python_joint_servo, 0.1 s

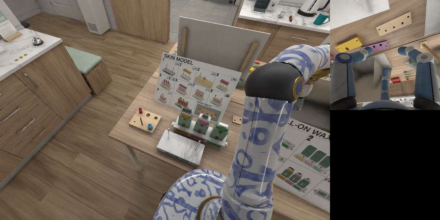R joints -24 43 -60 81 39 69 -76, 595 -128 222, 13 -6 -99, 78 62 7, 66, tips 0 -41 147, 36 21 146, -35 20 147. Torso joints 578. Base. Camera 7 181 733, 53 24 -81, 41 -91 0
arm.servo_j([-0.411, 0.743, -1.046, 1.417, 0.679, 1.203, -1.331])
arm.gripper.move(0.066)
arm.move_thumb(0.000, -0.041, 0.147)
arm.move_index(0.036, 0.021, 0.146)
arm.move_middle(-0.035, 0.020, 0.147)
torso.move(0.578)
base.move(0.000, 0.000, 0.000)

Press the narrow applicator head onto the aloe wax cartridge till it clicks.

arm.servo_j([-0.411, 0.741, -1.046, 1.419, 0.679, 1.202, -1.334])
base.move(0.000, -0.001, 0.000)
